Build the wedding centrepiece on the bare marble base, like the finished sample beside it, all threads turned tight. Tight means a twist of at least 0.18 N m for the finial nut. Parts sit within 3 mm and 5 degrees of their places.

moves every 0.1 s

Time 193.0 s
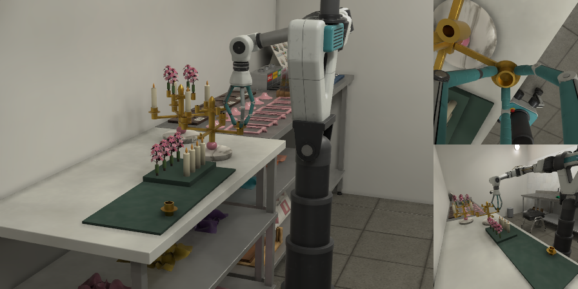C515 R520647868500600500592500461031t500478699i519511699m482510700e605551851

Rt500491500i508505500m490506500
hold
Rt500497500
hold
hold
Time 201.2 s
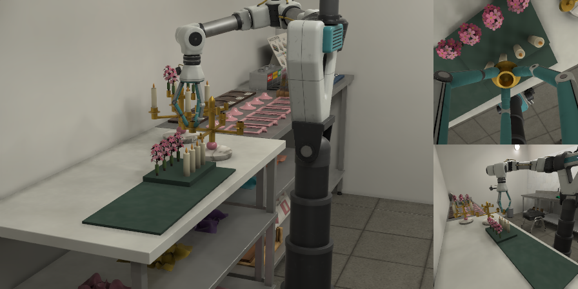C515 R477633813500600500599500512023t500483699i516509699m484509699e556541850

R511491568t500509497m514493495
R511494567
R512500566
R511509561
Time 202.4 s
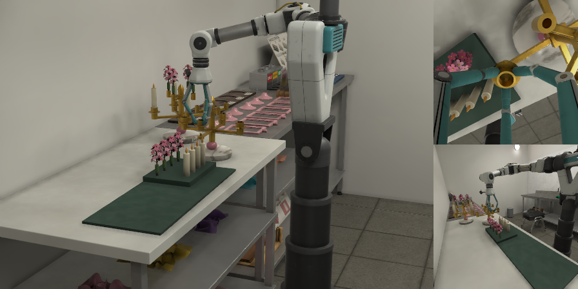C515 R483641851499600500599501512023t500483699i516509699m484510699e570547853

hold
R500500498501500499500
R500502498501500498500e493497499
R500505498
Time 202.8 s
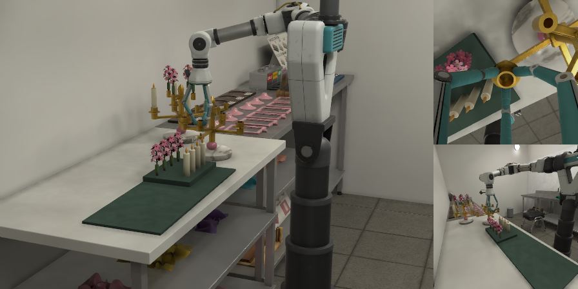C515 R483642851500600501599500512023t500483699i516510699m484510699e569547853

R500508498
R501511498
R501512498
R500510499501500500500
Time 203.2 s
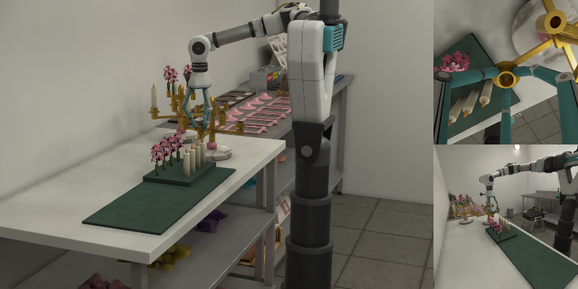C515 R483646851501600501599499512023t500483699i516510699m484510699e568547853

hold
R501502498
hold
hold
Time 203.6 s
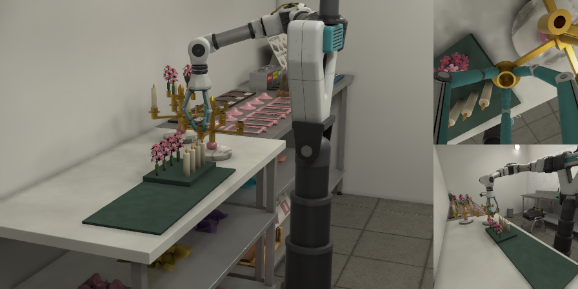C515 R483647851501600502599499512023t500483699i516510699m484510699e567548853

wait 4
R504499497
R506499497
R506499497
Rt500509498i484494495m512492496
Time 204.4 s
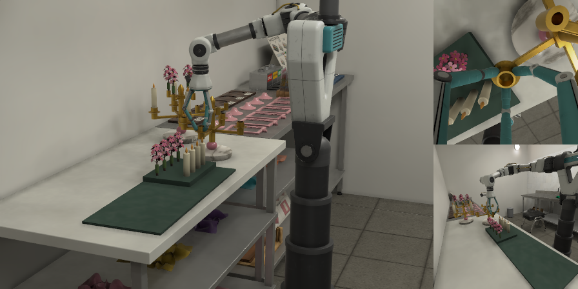C515 R484647851501600502599499512023t500482699i516509699m485509699e568548853

R501500498
R499500499
R498500499
hold
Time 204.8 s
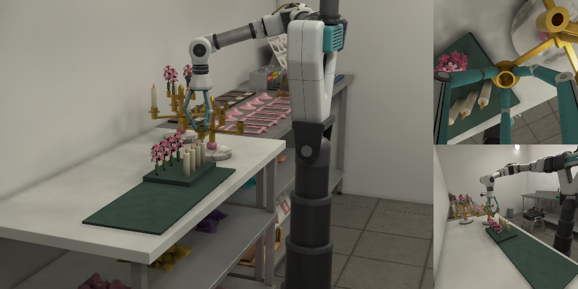C515 R483647851501600502599499512023t500482699i516509699m484509699e568548853

R500499499
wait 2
Rt500505499i493497498m507497498
Rt500501500i500500501m501500500
Rt500499500i501500500m499500500
Rt500498500i501501500m499500500
Rt500498500i501501499m498501500
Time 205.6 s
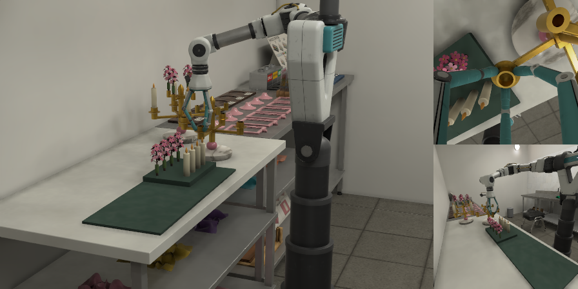C515 R483647851501600502599499512027t500480699i517511700m483510699e568548853

Rt500498500i502501500m498502500
Rt500491500i508504500m492505500
Rt500490500i509504500m492505500
hold
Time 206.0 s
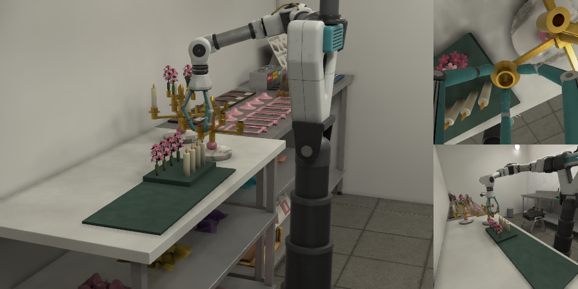C515 R483647851501600502599499512044t500471699i524514700m476514699e568548853

hold
R500493498
R501484497
R501475492
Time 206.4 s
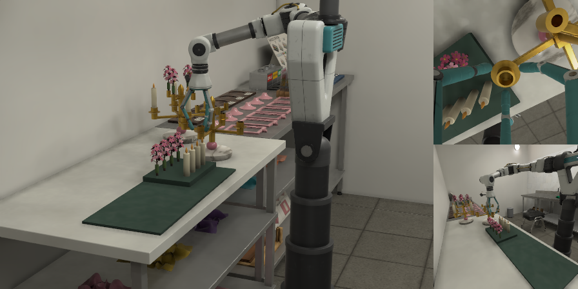C515 R483646851501600502599499512049t500469699i527515699m474515699e568547853

R502471483
R502474470499500500500
R503483456499501501500
R504496451
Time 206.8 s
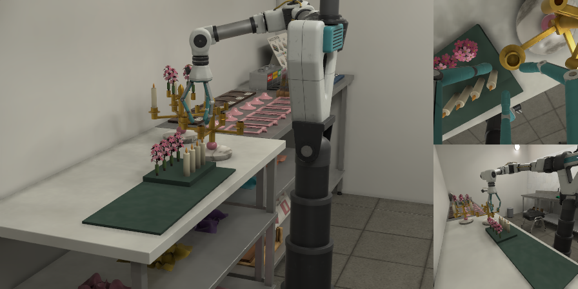C515 R484638843501600501599499512049t500469699i527515699m474515699e569545853

R504509454499500501500
R503518465e493503499
R502522479499500500500
R501519489
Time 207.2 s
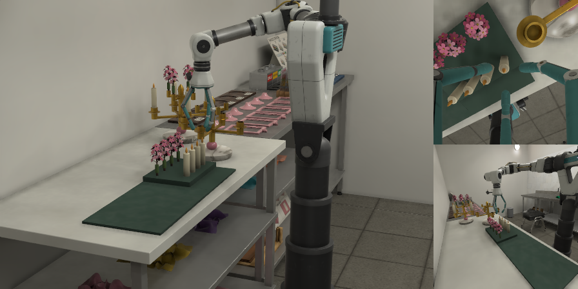C515 R485643831500600501599500512049t500469699i527515699m474515699e567546853

R501511495
hold
hold
hold
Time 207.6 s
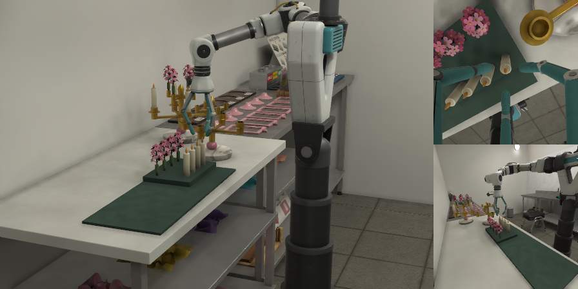C515 R485646830500600500599500512049t500469699i527515699m474515699e567547853

hold
R500512499t500505500i496498500m504498500
R500526499
R500542499t500505500i496498500m504498500
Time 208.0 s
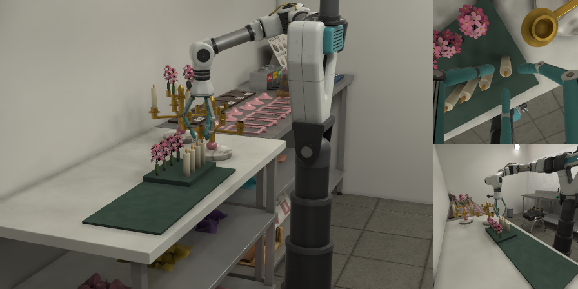C515 R485649830500600500599500512042t500473699i524514699m477514699e566548853

R500551500t500504500i496498500m504498500
R501551499t500504500i496498500m504498500
R501545498t500504500i496498500m504498500
R501533499t500504500i496498500m504498500
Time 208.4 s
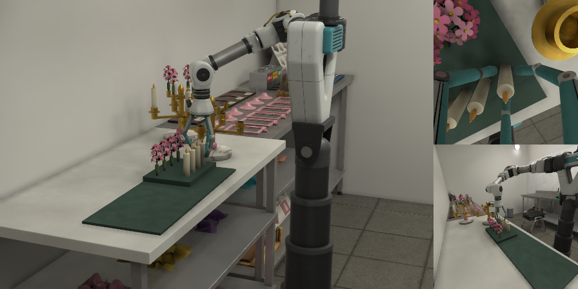C515 R485668830500600500599500512030t500479699i518511699m482511699e562554852

R501521499t500504500i496498500m504498500
R501510498t500504500i496498500m504497500
Rt500504500i496497500m504497500
Rt500504500i496497500m504498500
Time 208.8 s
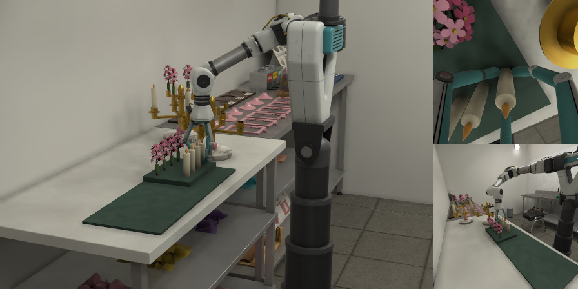C515 R485672830500600500599500512020t500484699i514508700m486508699e560557851

Rt500500501i500499500m500499500
Rt500504499i494497498m505497498
Rt500508497i489494496m510494496
R501493499t500511496i486492495m513492495
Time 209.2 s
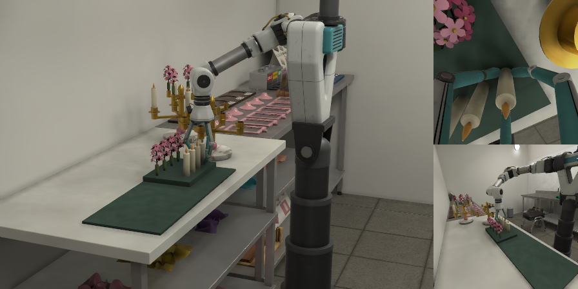C515 R485672830500600500599500512017t500485699i513508699m487507699e560557851

R501481499t500510496i487492495e507491502
R500465499m513493495e509486502
R500451498e513481503
R500440498
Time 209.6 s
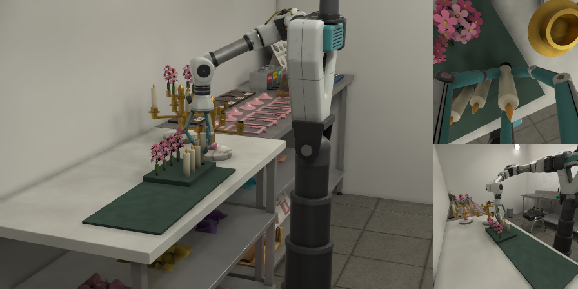C515 R485660830500600500599500512017t500485699i513508699m488508699e563553852

R501435498
R501431499
R501430499
R501430502e513478500
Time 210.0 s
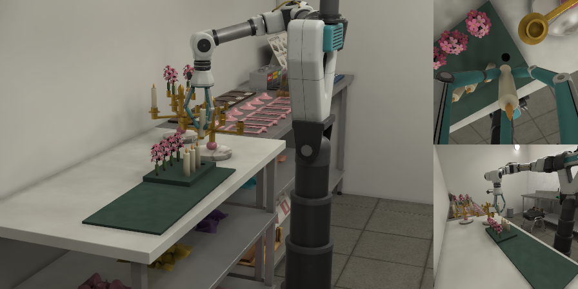C515 R485638830500600500599500512017t500485698i513508699m488508699e568546853

R502431506
R505433515
R508438525
R511447537
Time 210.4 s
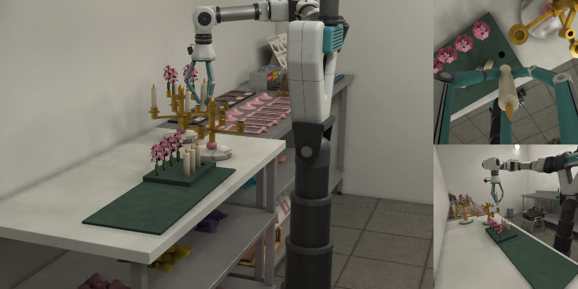C515 R486619835500600500599500512017t500485698i513508699m488508699e573539853

R513459548
R515471556
R517483561e518499500
R517491564500500500500
